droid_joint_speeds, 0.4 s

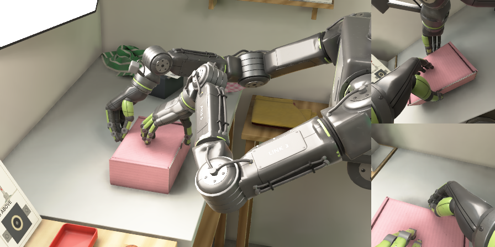R joints 58 14 -47 70 47 -72 55, 622 -28 64, -16 48 -86, 97 -10 -24, 0, tips 15 45 122, 22 55 126, 4 50 125, -13 51 122, -27 53 109. L joints 59 18 -65 108 32 -93 71, 484 -10 90, -3 -14 -99, -100 4 2, 83, tips 15 -5 125, 21 -97 125, 4 -107 123, -12 -101 120, -27 -94 107. Torso joints 380. Base. Camera 205 1264 856, 16 -86 -48, -98 -20 3

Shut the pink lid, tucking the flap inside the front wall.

[-0.03, 0.35, 0.04, 0.62, -0.13, -0.27, 0.21, 0.64, 0.001, -0.069, 0.006, 0.000, 0.046, 0.002, -0.001, 0.054, 0.006, 0.000, 0.056, 0.003, -0.003, 0.055, 0.001, 0.15, 0.27, 0.17, 0.03, 0.47, 0.33, -0.64, 0.31, 0.000, -0.017, -0.002, 0.000, 0.027, 0.000, 0.001, 0.007, -0.003, 0.000, 0.032, 0.004, 0.000, 0.037, 0.004, 0.001, 0.000, 0.000, 0.000]
